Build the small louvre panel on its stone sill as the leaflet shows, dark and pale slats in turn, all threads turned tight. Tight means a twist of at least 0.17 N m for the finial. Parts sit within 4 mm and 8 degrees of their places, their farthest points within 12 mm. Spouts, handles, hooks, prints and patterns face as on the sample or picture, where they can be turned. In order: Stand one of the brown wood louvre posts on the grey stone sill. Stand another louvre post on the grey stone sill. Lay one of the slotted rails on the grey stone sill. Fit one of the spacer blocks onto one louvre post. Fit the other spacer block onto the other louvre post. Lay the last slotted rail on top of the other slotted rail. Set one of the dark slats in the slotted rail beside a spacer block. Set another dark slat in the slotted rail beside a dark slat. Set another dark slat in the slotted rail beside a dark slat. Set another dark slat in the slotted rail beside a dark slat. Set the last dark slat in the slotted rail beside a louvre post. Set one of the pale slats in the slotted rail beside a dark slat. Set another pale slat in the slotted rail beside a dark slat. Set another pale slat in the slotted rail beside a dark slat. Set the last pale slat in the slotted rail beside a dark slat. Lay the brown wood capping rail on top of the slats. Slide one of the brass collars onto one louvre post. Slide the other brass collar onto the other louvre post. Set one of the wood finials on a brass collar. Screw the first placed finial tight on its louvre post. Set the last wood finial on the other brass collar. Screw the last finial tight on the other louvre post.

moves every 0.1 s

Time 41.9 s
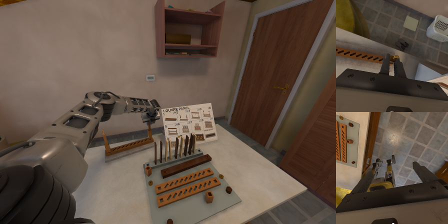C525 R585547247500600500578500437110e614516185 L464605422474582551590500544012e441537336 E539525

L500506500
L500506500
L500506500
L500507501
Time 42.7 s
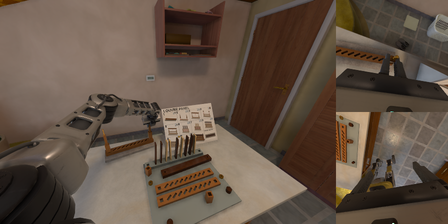C525 R585547247500600500578500437110e614516185 L464609422474582551590501544012e442539337 E539525

L499510500
L500510500
L500510501
L500510501
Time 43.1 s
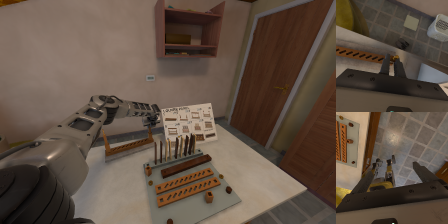C525 R585547247500600500578500437110e614516186 L464611422474582551590500544012e443540337 E539525

L500510501
L500513501
L500515501
L499518501
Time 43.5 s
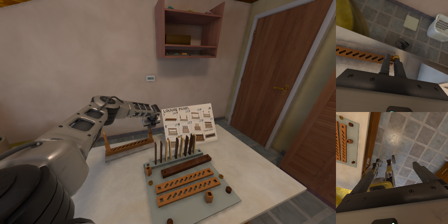C525 R585548247500600500578500437110e614517186 L464612423474582552590500544012e443541338 E539525

L499520501
L499523501499501500500
L499525501
L500504502499500500500
